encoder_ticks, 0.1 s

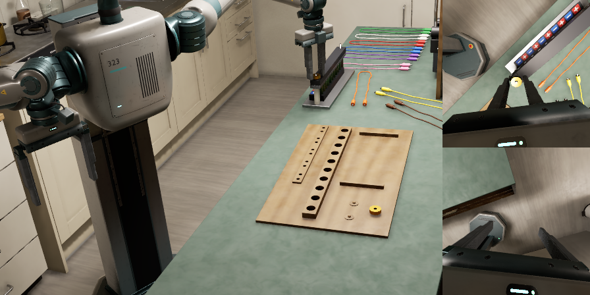R joints 125 70 -107 121 109 -98 51, 456 -392 268, 0 0 -100, 0 -100 0, 128. L joints 81 124 -85 122 -87 85 -10, 195 658 125, 0 0 -100, 13 99 0, 39. Torso joints 700. Base. Camera 1668 -799 960, -73 50 -47, 61 78 -11
3472,2841,834,3424,3284,934,2626,128,2968,3458,1079,3433,1058,3017,1938,39,700,0,0,2048

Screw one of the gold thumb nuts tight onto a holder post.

3472,2841,834,3424,3284,934,2626,128,2959,3459,1083,3433,1062,3011,2358,39,700,0,0,2048
